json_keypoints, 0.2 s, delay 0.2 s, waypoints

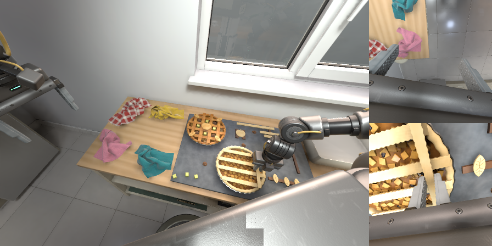R 281 -440 69, 0 -1 -100, -48 -88 0, 16. L 438 239 469, 1 0 -100, -70 71 0, 110. Base. Head -16 50. Camera 125 -21 731, 62 -18 -77, -28 -96 0
{"right": {"points": [280.6, -439.5, 189.0, 289.5, -424.6, 68.9, 272.3, -456.0, 69.0]}, "left": {"points": [437.2, 238.9, 588.9, 392.2, 285.3, 468.7, 483.8, 193.1, 469.0]}, "base": [0.0, 0.0, 0.000], "head": [-0.279, 0.873]}

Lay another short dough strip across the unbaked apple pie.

{"right": {"points": [280.6, -440.2, 181.5, 292.4, -420.5, 61.5, 269.8, -460.3, 61.5]}, "left": {"points": [436.7, 238.1, 589.5, 391.7, 284.5, 469.3, 483.3, 192.2, 469.7]}, "base": [0.6, 0.0, 0.001], "head": [-0.281, 0.871]}
